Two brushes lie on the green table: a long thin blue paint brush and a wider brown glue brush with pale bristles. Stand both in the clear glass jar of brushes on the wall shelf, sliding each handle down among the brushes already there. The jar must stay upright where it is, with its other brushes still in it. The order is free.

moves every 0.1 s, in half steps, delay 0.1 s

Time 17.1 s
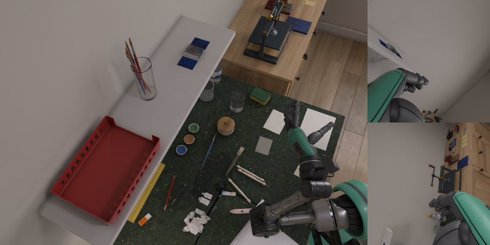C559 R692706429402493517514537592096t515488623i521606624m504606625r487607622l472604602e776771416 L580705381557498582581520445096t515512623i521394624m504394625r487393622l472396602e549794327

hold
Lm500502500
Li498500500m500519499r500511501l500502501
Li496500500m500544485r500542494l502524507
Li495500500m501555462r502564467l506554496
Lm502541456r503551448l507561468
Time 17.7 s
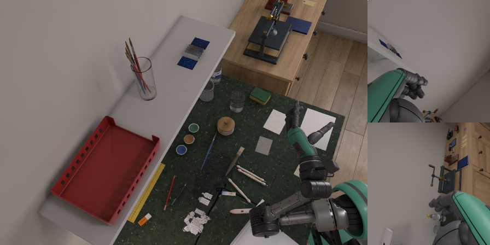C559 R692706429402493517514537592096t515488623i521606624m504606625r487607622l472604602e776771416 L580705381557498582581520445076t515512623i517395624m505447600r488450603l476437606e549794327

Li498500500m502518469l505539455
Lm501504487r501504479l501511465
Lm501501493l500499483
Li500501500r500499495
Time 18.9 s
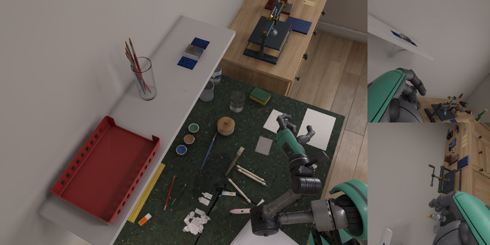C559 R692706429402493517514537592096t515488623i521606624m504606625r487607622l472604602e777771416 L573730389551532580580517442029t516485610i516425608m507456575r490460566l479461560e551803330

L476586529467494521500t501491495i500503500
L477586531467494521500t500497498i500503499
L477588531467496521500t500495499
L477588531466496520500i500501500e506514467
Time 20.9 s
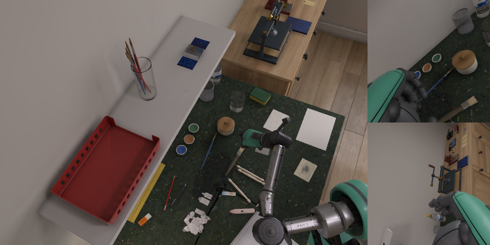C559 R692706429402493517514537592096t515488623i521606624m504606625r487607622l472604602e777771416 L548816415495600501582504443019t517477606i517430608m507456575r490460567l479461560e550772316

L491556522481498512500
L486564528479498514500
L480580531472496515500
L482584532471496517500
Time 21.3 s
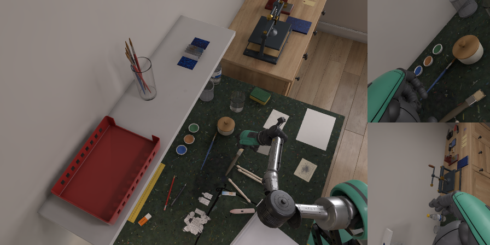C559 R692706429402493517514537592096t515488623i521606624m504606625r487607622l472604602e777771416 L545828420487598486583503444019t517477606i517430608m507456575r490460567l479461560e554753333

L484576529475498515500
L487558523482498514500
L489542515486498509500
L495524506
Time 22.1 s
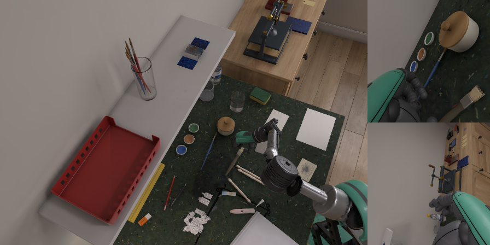C559 R692706429402493517514537592096t515488623i521606624m504606625r487607622l472604602e777771416 L542842424478593470583502445019t517477606i517430608m507456575r490460567l479461560e559752354

hold
L497516503
L496532504
L495550509
L495558512499498501500
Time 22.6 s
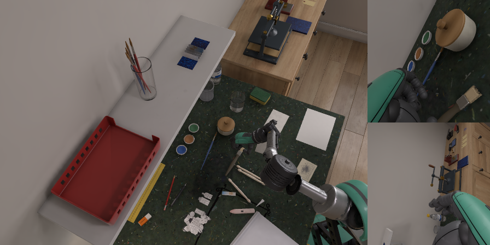C559 R692706429402493517514537592096t515488623i521606624m504606625r487607622l472604602e777771416 L541848425478593470584502445019t517477606i517430608m507456575r490460567l479461560e559754357

L495562512
L496556507
L497544506
L499532501
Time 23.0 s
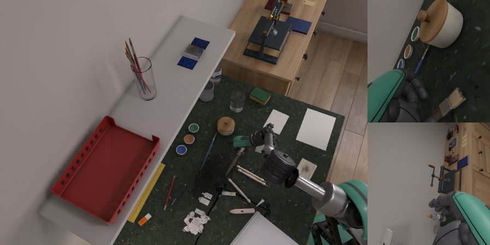C559 R692706429402493517514537592096t515488623i521606624m504606625r487607622l472604602e777771416 L540859427478592469584502446019t517477606i517430608m507456575r490460567l479461560e560760364

L500516500
L500506500
hold
hold
hold
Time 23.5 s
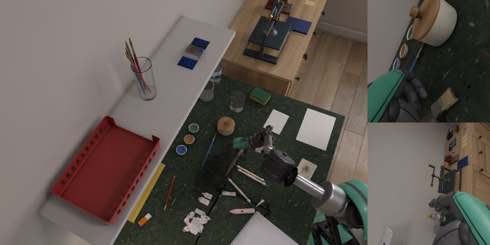C559 R692706429402493517514537592096t515488623i521606624m504606625r487607622l472604602e777771416 L540862428478593469584502446019t517477606i517430608m507456575r490460567l479461560e560761365

L504500501
L509502502
L510504504501502499500
L507506501
L503510500
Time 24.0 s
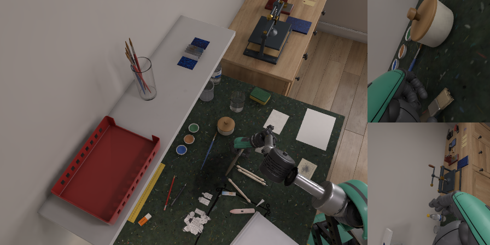C559 R692706429402493517514537592096t515488623i521606624m504606625r487607622l472604602e777771416 L542863428478593470583502445019t517477606i517430608m507456575r490460567l479461560e561761366

L500512500
L500512500
L500510500
L500498500
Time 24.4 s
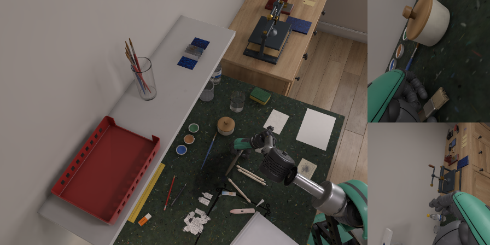C559 R692706429402493517514537592096t515488623i521606624m504606625r487607622l472604602e777771416 L542864428478593470584502445019t517477606i517430607m507456575r490460567l479461560e561762367

Li500499501
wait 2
L501500499
hold
Lt500498500i500502500
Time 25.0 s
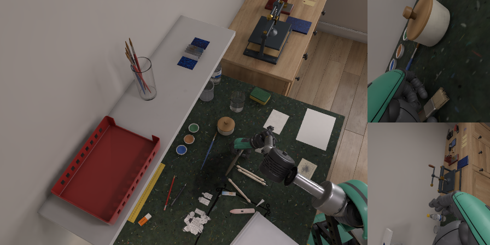C559 R692706429402493517514537592096t515488623i521606624m504606625r487607622l472604602e777771416 L542864428478593470583502445019t517477606i517429608m507456575r490460567l479461560e561762367

L506500503t500495500i500505500
L513500506
Li500505500
Lt500498500i500505500
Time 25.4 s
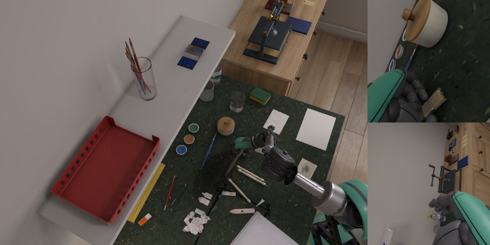C559 R692706429402493517514537592096t515488623i521606624m504606625r487607622l472604602e777771416 L543864429478593470583502445012t517472606i517435608m507456575r490460567l479461560e561762368

Li500505500
L500500500t501498500i501505500
Lt501497500i501505500
Lt500500499i500501499r500500499
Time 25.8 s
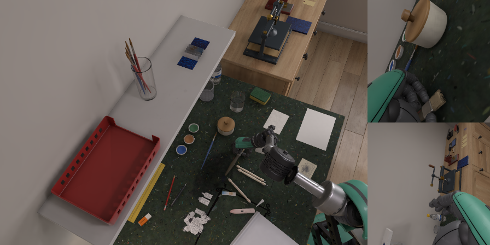C559 R692706429402493517514537592096t515488623i521606624m504606625r487607622l472604602e777771416 L543864429478593470583502445008t518471607i518439608m507456575r490460567l479461560e561762368

Lt500497498i501503498m500500498r500500498l500500498
Lt500494497i501506497m500500497r500500497
Lt500496498i501504498m500500497r500500497l501500497
L500500500t500498499m500500497r500500497
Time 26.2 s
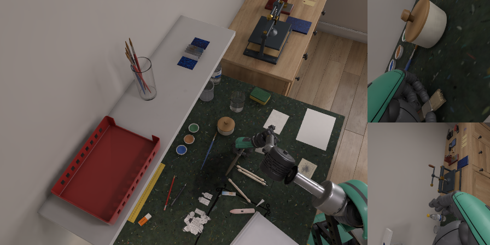C559 R692706429402493517514537592096t515488623i521606624m504606625r487607622l472604602e777771416 L543864429478593470583502445007t518470606i518438608m507456572r490460564l479461558e561762368

Lt499499499i500503498m500500497r500500497l501499497
L500500500i500504498m500500497r500500497
L500490500t500496498i501506497m500500497r500500497l500500498e494502492
L500476500t500495498i501507497m500500497r500500497l500500498e485504478
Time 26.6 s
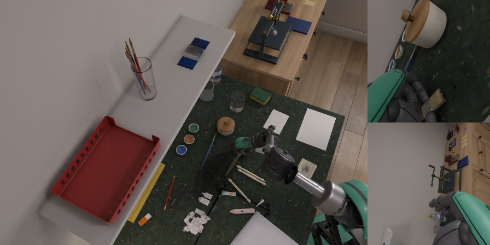C559 R692706429402493517514537592096t515488623i521606624m504606625r487607622l472604602e777771416 L544863429478593470583502445007t518469606i518438607m507456568r490460560l479460554e561762367

L500454500t501494498i502509497m500500497l500500498e484494470
L499436499501500501500m500500497r500499498l500499498
L492418490507496501500t500494497m500500497l500499498
L485402481516492504500m500499498r499499498
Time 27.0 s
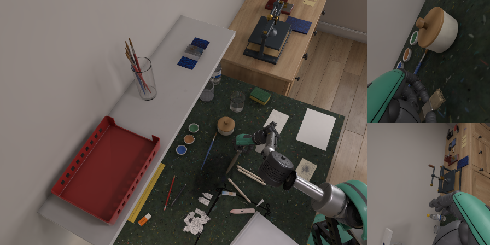C559 R692706429402493517514537592096t515488623i521606624m504606625r487607622l472604602e776771416 L543852429478593472584503446007t518469607i519438608m507456565r491459558l479459552e558759360

L476398467524488503500t500493496i501510495m500499498r499499499l500499499
L470398459533486503500t500491496i501511494
L465402455536484503500t500489495i502513493r500498499
L465402455537484504500t501487494i503514492
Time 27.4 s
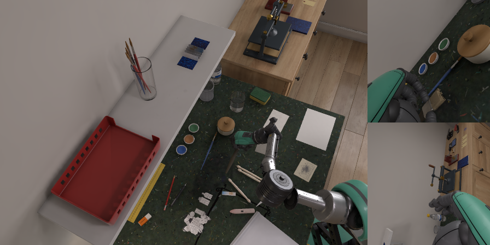C559 R692706429402493517513537592096t515488623i521606624m504606625r487607622l472604602e776771416 L536829421477597493589518457007t518469607i519439608m507455563r490458556l478458551e553757337

L467404456536484505500t501486492i503516490
L468408458536484505500t501484491i502517489
L471412460537484504500e491662424
L474418463537484504500t501485492e505678453
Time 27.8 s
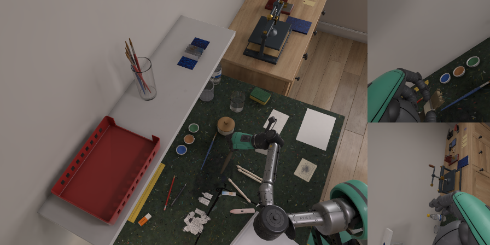C559 R692706429402493517513537592096t515488623i521606624m504606625r487607622l472604602e776771416 L531810413474595517592529473007t517469607i519438609m507455563r490457556l478458551e549779316

L473424462537482504500e517642475
L473428462536482505500e522600488
L474430463536482505500e521570489
L474432466536482505500e518552492
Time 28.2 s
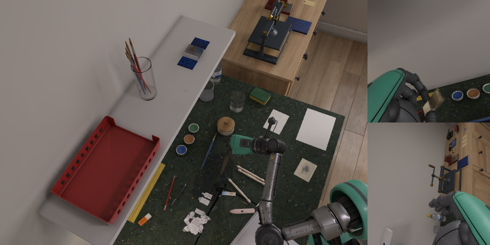C559 R692706429402493517514537592096t515488623i521606624m504606625r487607622l472604602e777771416 L526795407468587537593537493007t518469607i519438609m507455563r490457556l478458551e553803313

L476438467537482504500e515540495
L479440470538484505500e514536497
L480442471538484505500
L480442474537484504500t502488494i502514491l500500499
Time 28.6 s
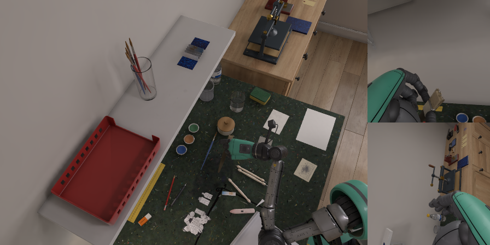C559 R692706429402493517514537592096t515488623i521606624m504606625r487607622l472604602e776771416 L521782401460574555591539514007t518469607i519438609m507455563r490457556l478458551e556811312

L482444475537484504500t501490495i501513493
L483448474537484504500t501494497i500509495
L483450474537482504500
L483452477537482504500e508520515
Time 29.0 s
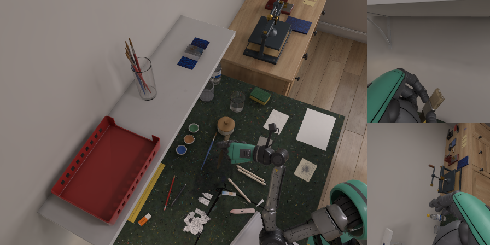C559 R692706429402493517514537592096t515488623i521606624m504606625r487607622l472604602e776771416 L517771396451557566587535534007t519469607i518439609m507455563r490457556l478458550e558815313

L485452478538484505500
L485452478538484505500
L485452478537484504500
L482452478537484504500
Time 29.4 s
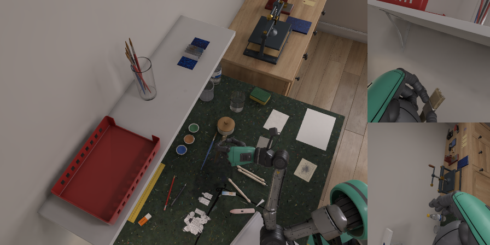C559 R692706429402493517514537592096t515488623i521606624m504606625r487607622l472604602e777771416 L514762392443539572582528550007t519469607i518439608m507455563r490457556l478458550e559818317

L483452480537484504500
L483452480537484504500e493492510
L486452479534486504500
L486458482530486503500
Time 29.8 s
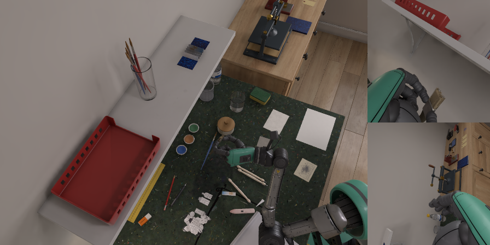C559 R692706429402493517514537592096t515488623i521606624m504606625r487607622l472604602e777771416 L511751388434518573575516564007t519469607i518439608m507455563r490457556l478458550e558817319

L491468486524490503500
L492476490517492502500
L494488495
hold
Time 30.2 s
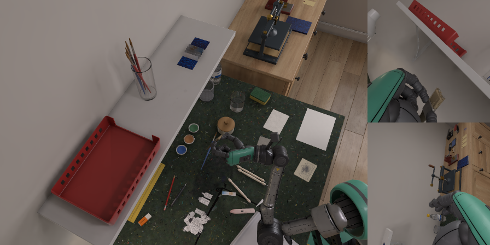C559 R692706429402493517514537592096t515488623i521606624m504606625r487607622l472604602e777771416 L509746386430508571571508570007t519469607i518439608m507455563r490457556l478458550e557815321

L500500500501500501500
hold
hold
hold
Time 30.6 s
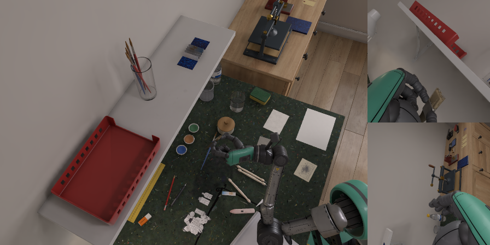C559 R692706429402493517514537592096t515488623i521606624m504606625r487607622l472604602e777771416 L509746386430507571571508570007t519469607i518439608m507455563r490457556l478458550e557816321

R501494499 L501494499t499494497
R501484496e503486494 L501484496e507500520
R501472496e505474488 L501472496e513498533
R503462494501500501500e508464483 L501460496e519488536
R503456494e508460483 L503456497e519478533
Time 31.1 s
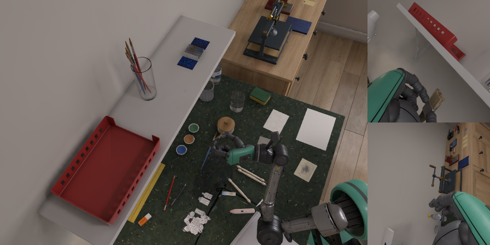C559 R692702429402493517513537592096t515488623i521606624m504606625r487607622l472604602e777767415 L509742385430507571571508570007t518469607i518439608m507455563r490457556l478458550e559814327

R501448496e504450484 L501446499e519470536
R500444500e501446487 L500444500e519464536
R499446501e501448487 L500446500e518462530
R499454501e505454486 L500454500e519466520
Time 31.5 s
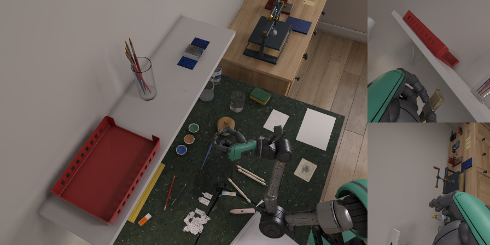C559 R693690428402493517513536592096t515488623i521606624m504606625r487607622l472604602e778756412 L509729385430507571571508570007t518469607i518439608m507455563r490457556l478458550e562807334

R500458500e505458486 L500458500501500501500e519466518
R501456499e504456487 L500456500e518466519
R500456500e502458489 L501458501e518466519
R499458501e504460490 L501460501e518464516
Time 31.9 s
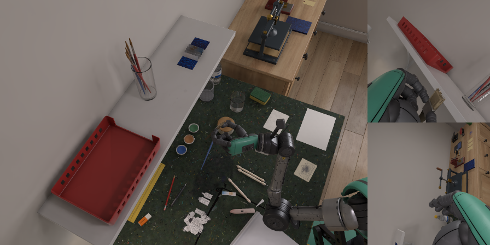C559 R693682428402493517513536592096t515488623i521606624m504606625r487607622l472604602e778747409 L509722385430507571571508570007t518469607i518439608m507455563r490457556l478458550e566800338

R500462503e505460488 L500462500e518464513
R501462501e505462488 L500462500e519464515
R500458500e502458491 L500458500e518462519
R500458500e501458493 L500456500e518460519
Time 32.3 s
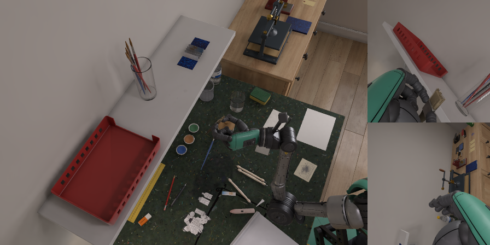C559 R693673428402493517513536592096t515488623i521606624m504606625r487607622l472604602e779739407 L509712385430506571571508570007t518469607i518439608m507455563r490457556l478458550e569793341

R499460501e502458491 L499460501e518462516
R499458501e501458493 L499458501e518460516
R501460501e502458491 L500460503e519462515
R501460501e502458491 L501460501e521460516
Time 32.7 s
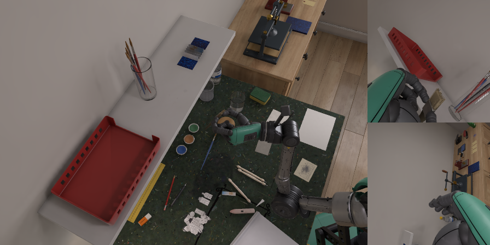C559 R692665428402493517513537592096t515488623i521606624m504606625r487607622l472604602e779731406 L509705385430506571571508570007t518469607i518439608m507455563r490457556l478458550e573785344

R501456501e501456493 L500458500499500499500e521458519
R499456501e500454494 L500456500e522456523
R499456501e503454494 L500456500e524458522
R499458501e503456494 L500458503e525460520
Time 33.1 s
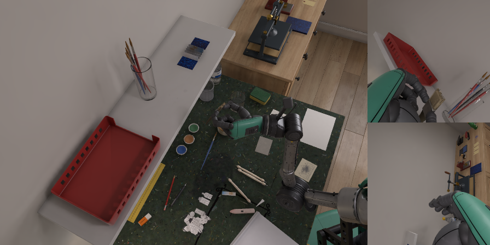C559 R692656429402493517513537592096t515488623i521606624m504606625r487607622l472604602e780722405 L509696385430507571571508570007t518469607i518439608m507455563r490457556l478458550e577776348

R499458501499500499500e501456496 L499456501t498494497e528458526
R499460501e503456494 L500460500e532460527
R499468501e508462491 L500466500e535464524
R501478501e509474490 L501478501e535474524
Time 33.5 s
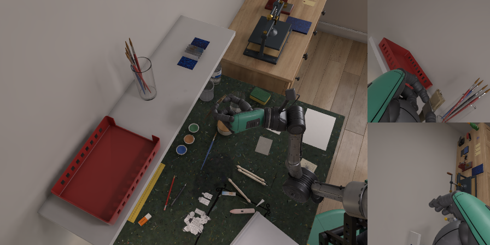C559 R692647429402494517514537592096t515488623i521606624m504606625r487607622l472604602e780713403 L509687385430508571572508569007t516469607i518438609m507455563r490457556l478458550e583768353

R501488501e505486494 L500488500e532484527
Le521494522
hold
hold
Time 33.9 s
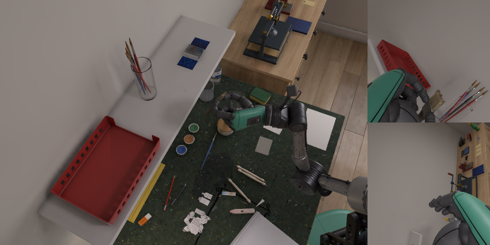C559 R692646429402494517514537592096t515488623i521606624m504606625r487607622l472604602e781711403 L509686386430508571571508570007t516469607i518438609m507455563r490457556l478458550e588766357

hold
L500496500
L493488502
L479472508
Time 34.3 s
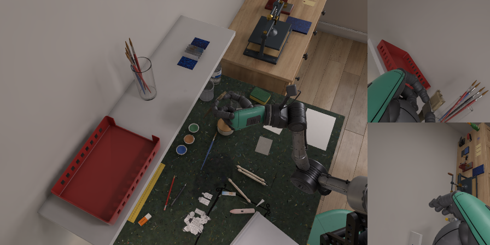C559 R692646429402494517514537592096t515488623i521606624m504606625r487607622l472604602e781711403 L509686386430508571571508570007t516469607i518438609m507455563r490457556l478458550e587765358

L460452517501502499500
L445436525503504497500
L433424529503506497500t501493497i502511494
L428416529503506497500t501491496i502512493
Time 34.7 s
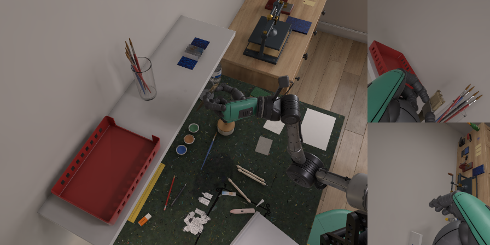C559 R692646429402494517514537592096t515488623i521606624m504606625r487607622l472604602e781711403 L500676389431508572573506568007t516469607i518438609m507455563r490457556l478458550e580752363

L423410528503504497500t501490495i503514492
L422408529504504496500t501488494i503515491e459390506
L424410530506506497500t502486493i504516490
L424412530504506498500t502484492i504518489
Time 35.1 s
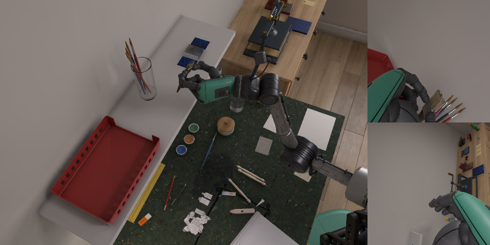C559 R692646429402493517514537592096t515488623i521606624m504606625r487607622l472604602e781711403 L484659395434508575575503566007t517469607i518438608m507455563r490457556l478458550e571730365

L428422534503504497500
L432440538503502497500
L443464545
L451488548
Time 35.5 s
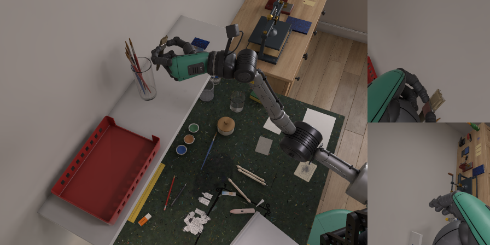C559 R692646429402494517514537592096t515488623i521606624m504606625r487607622l472604602e781711403 L470645403437508577577500564007t517469607i518439609m507455563r490457556l478458550e569707362

L464512543
L475530531499500499500
L481542521
L487546515497500497500t501488494i503514491
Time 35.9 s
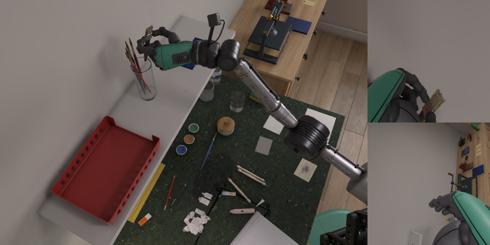C559 R692646429402494517514537592096t515488623i521606624m504606625r487607622l472604602e781711403 L462649410437509577577500564007t517469607i518439609m507455563r490457556l478458550e569702360

L487548515494500497500t500493496i502510494r500499499
L485548513491500495500t500494497
L482552516488500492500i502509494
L480556519487500488500
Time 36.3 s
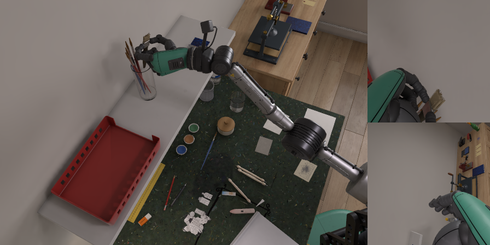C559 R692646429402494517514537592096t515488623i521606624m504606625r487607622l472604602e781711403 L459660413437515576577500564007t517469607i518439608m507455563r490456555l478458550e568705360

L480558519487500488500
L484560515485500489500t500493496i502510494r500501500
L486560512487500491500t500494497i502510495
L489558506488500492500
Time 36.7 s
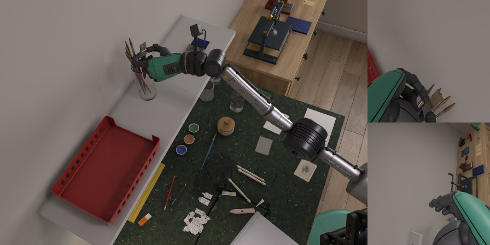C559 R692646429402494517514537592096t515488623i521606624m504606625r487607622l472604602e781711403 L455673417439527574577500564007t517469607i518438608m507455563r490457555l478458550e568702359

L492550503493500493500
L496542502494500495500
L497528500
hold
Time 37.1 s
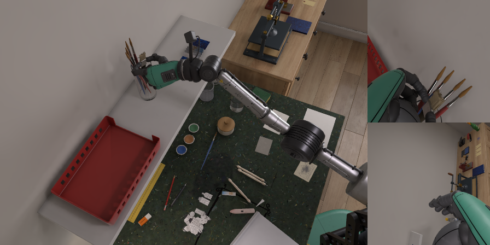C559 R692646429402494517514537592096t515488623i521606624m504606625r487607622l472604602e781711403 L454681417440533573577500563007t517469607i518438608m507455563r490457555l478458550e567707359

hold
hold
hold
hold
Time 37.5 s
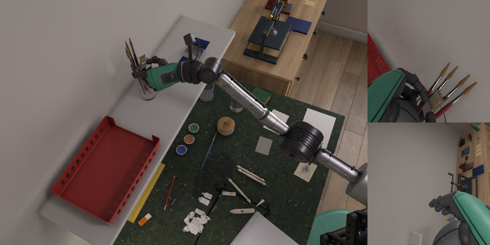C559 R692646429402494517514537592096t515488623i521606624m504606625r487607622l472604602e781711403 L454682417440533573577500564007t517469607i518438608m507455563r490457555l478458550e567707359

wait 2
Lt500497499i501505498
Lt499500500i500501500
Lt500501500i500499500
Lt500502500i500498500
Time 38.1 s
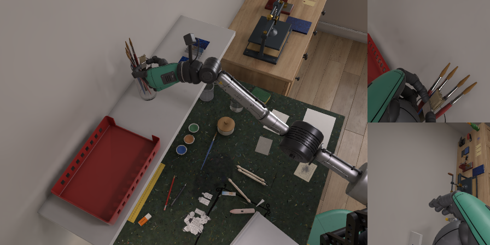C559 R692646429402494517514537592096t515488623i521606624m504606625r487607622l472604602e781711403 L454682417440533573577500564009t517470607i518438609m507455563r490457555l478458550e567707359

Lt500503500i500498499
Lt500504501i500497500
Lt500502500i499497500m500500501r500500501l500500501
Li499498500m500501505r500502504l501503503
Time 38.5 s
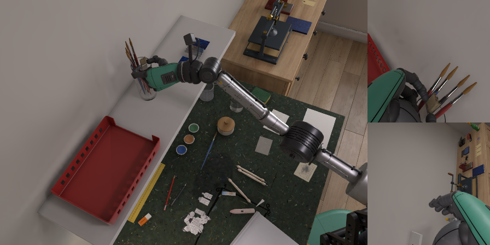C559 R692646429402494517514537592096t515488623i521606624m504606625r487607622l472604602e781711403 L454682417440533573577500564014t517474607i518434608m507455563r490457556l478458550e567707359

Lt500499499m500501506r500501503l500501504
Lm500500506r500502506l501501506
L505494494m500500506l501500505
L515486484m500500505l500500503
